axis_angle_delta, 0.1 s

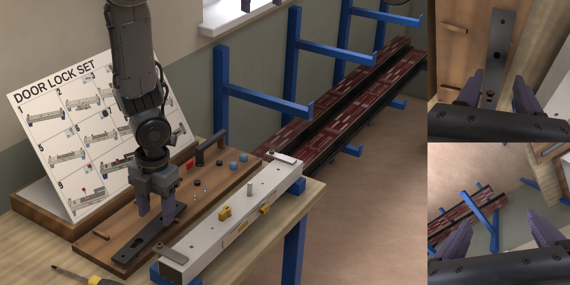R 547 -24 1226, 0 0 -100, 0 100 0, 94. L 229 483 955, 0 0 -100, -91 -42 0, 52. Base. Camera -653 919 1719, 71 -47 -52, -55 -83 0

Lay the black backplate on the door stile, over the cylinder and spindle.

right position: 0.0 0.0 0.0
left position: 0.3 1.1 -1.0; rotation: 0.40 -0.15 0.90 0.3
base: 0.0 0.0 0.0
